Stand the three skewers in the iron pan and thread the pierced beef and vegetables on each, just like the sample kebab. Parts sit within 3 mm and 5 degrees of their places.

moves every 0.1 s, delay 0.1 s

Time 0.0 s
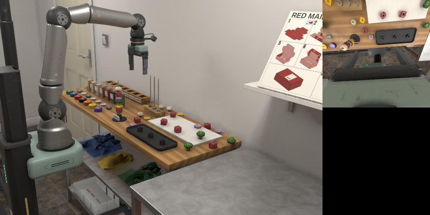C519 R475593660500600500557500418110e399528611

hold
R500497500
R500491500e500491500
R500483500e500482500
R500477500e500478500
R500475500e500479500
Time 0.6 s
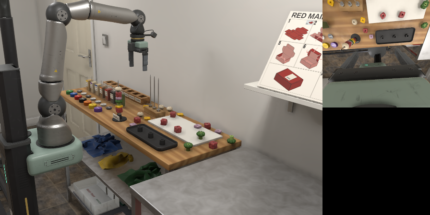C519 R475588660500600500557500418110e398524611

R500476500e500480500
R500480500e500480500
R500483500e500480500
R500487500e500480500
hold
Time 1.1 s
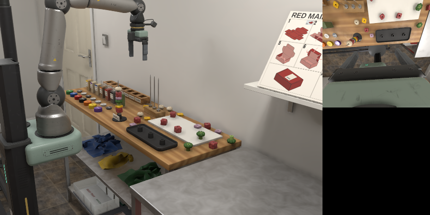C519 R475576660500600500557500418110e398513611

hold
hold
hold
hold
B500498500
B500489500
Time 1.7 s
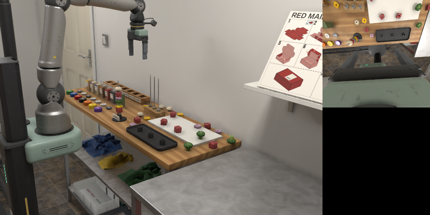C519 R475575660500600500557500418110e399510612

B500474500
B500461499
B499457499
B499463500
B500478500
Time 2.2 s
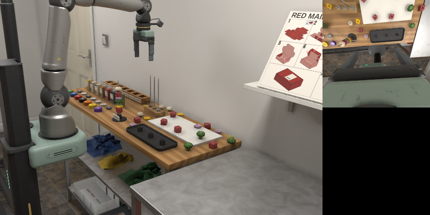C519 R484575647500600500557500418110e407510599

hold
hold
hold
hold
hold
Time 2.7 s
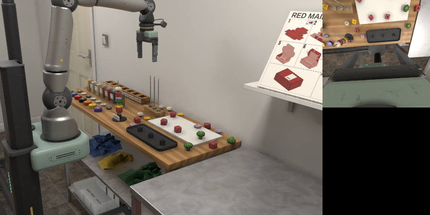C519 R486575643500600500557500418110e410510595

hold
R502503507500500500460
R503507516500500500460
R506513531500500500460
R509518543500500500460
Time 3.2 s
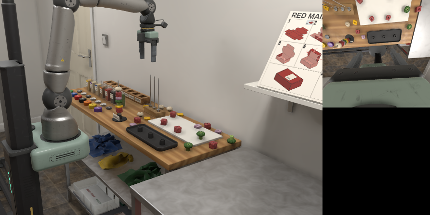C519 R487576646500600500557500418070e412510596

R511522550500500500467
R511523554
R511523555
R512524555
R512523555
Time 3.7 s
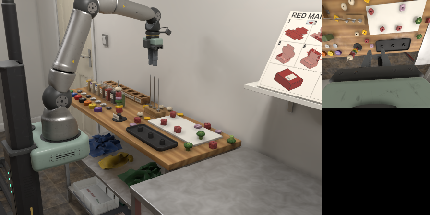C519 R493588673500600500557500418026e429517611

R511522553
R510520546
R508516538
R505510525
R503506514
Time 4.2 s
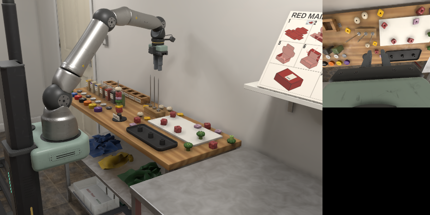C519 R499599700500600500557500418026e442532630

R502502506
R501501503500500500500
hold
hold
hold
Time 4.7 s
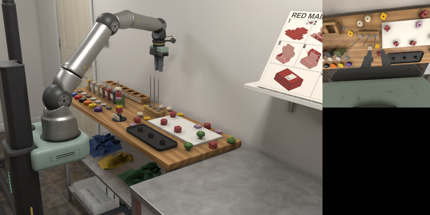C519 R500601704500600500557500418026e444535633

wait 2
R500507501
R500515502
R500522503
R499527503
R499530502
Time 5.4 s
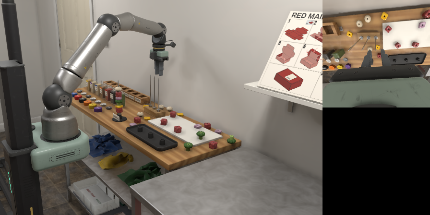C519 R500608705500600500557500418026e445536634

R500530501
R500526500
R500520500
R500514500
R500509500
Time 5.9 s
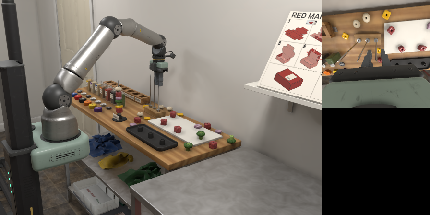C519 R500622705500600500557500418026e446539636

hold
R500501499
hold
R500500500
R500500501500500500474
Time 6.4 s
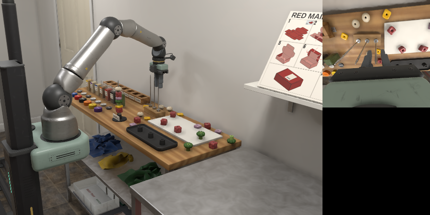C519 R500624705500600500557500418026e447539637

hold
R500500500
hold
R500499500
R500493500
R500485499
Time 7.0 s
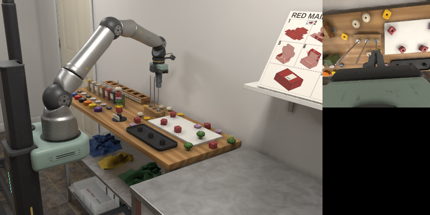C519 R500624705500600500557500418004e447540637

R500480498
R501479494
R501485480
R502493466
R503498453
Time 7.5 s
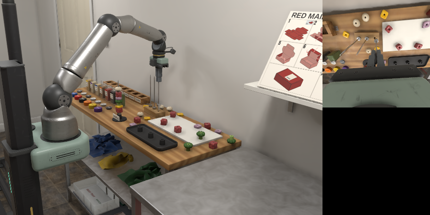C519 R500615701500600500557500418004e445535633

R503500446
R503499442
R503499441
R503499442
R503499442
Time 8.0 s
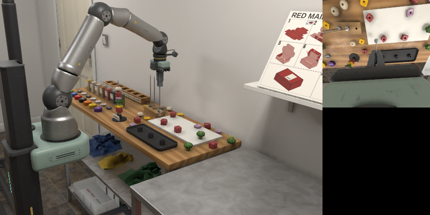C519 R501615672500600500557500418004e438523615

R503500442
R503500442
R503500442
R503499442
R503499442
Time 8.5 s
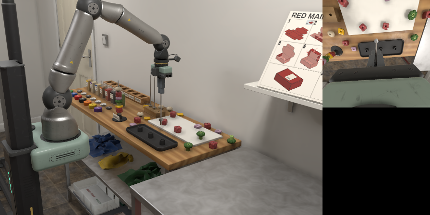C519 R503615640500600500557500418004e431516602

R503500444
R503500452
R503499462
R502500475
R501500485
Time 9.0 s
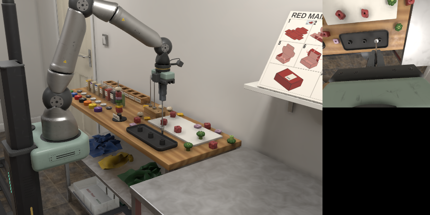C519 R504614612500600500557500418004e426513593

R500500493
hold
hold
R500499500
hold
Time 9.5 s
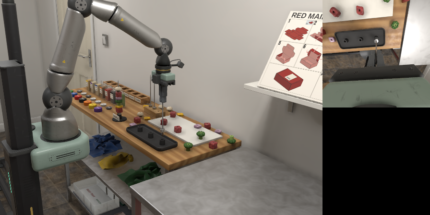C519 R504614608500600500557500418004e426513592

R500500500
hold
R500500500
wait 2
R500505500
R500510500
R500511500
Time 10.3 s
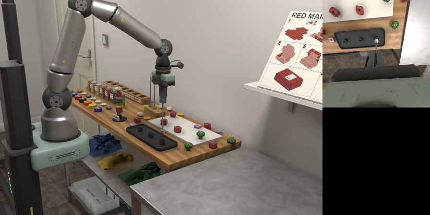C519 R504616607500600500557500418004e426513592

R500510500
R500510500
R500510500
R500509500
R500507500
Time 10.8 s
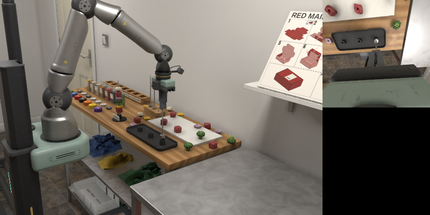C519 R504622607500600500557500418004e429514593

R500505500
R501504500
hold
hold
R500500500
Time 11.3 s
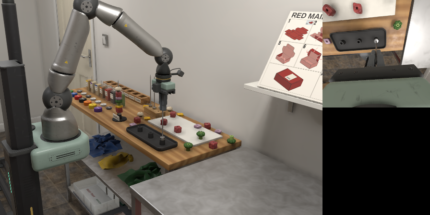C519 R504624608500600500557500418004e430515593

hold
R500500500500500500522
hold
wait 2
R500499500
R501492500
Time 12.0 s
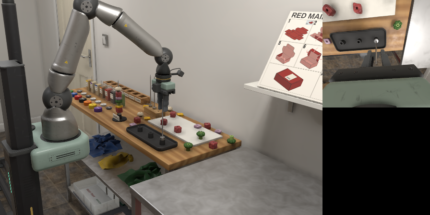C519 R504624607500600500557500418026e430515593

R502483501
R503470503
R504460506
R504461513
R502469521499499501500
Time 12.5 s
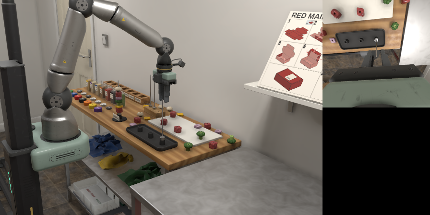C519 R505611609500600500557500418026e426513593

R498481535
R494492547500500500500
R492500554
R491504557
R490506559
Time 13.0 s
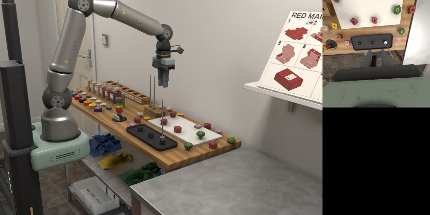C519 R504602630499600499558500418026e426514597

R490506559501500499500
R491506559
R492505559
R493505559
R492503559
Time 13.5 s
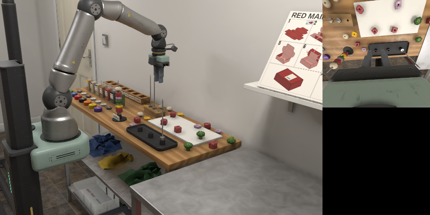C519 R499605662500600499558500418026e432518609

R493501558
R493501559
R493501559
R494500557
R496501549
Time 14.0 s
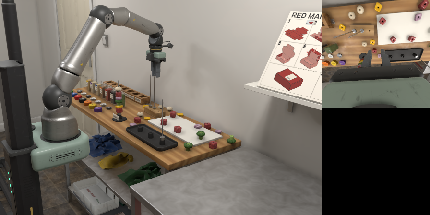C519 R496606695500600500558500418026e440529627

R497503539
R498502526
R498501515
R499501507
R500500503
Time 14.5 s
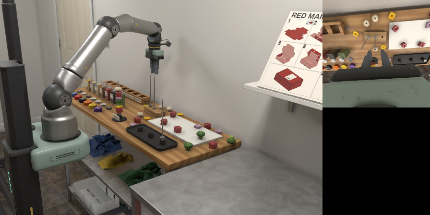C519 R494607714500600500558500418026e443539640

hold
hold
hold
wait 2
R500508500
R500516500
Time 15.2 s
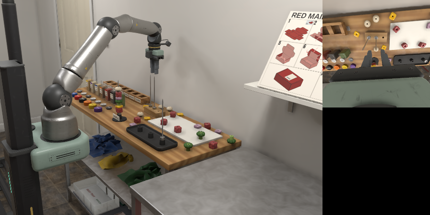C519 R494607715500600500558500418026e443540640

R500524500500501500500e506504499
R500528500e506505500
R500526500
R500520500
R500514500
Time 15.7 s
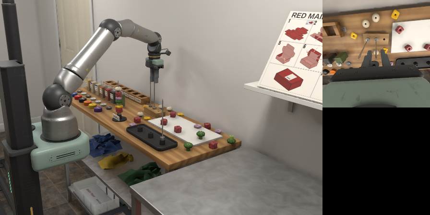C519 R494620715500600500557500418026e445542641

R500510500
hold
R500501500
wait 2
R500500500500500500474
hold
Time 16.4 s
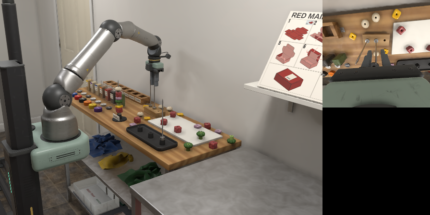C519 R494624715500600500557500418026e446543642

hold
hold
R500496500
R500488500
R500482499
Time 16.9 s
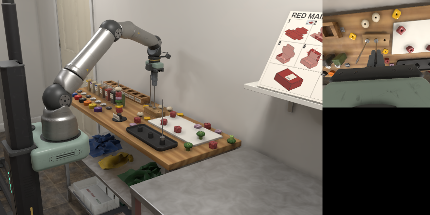C519 R494623715500600500557500418004e446543641

R500479496
R500483486
R499490471
R499496457
R498498447
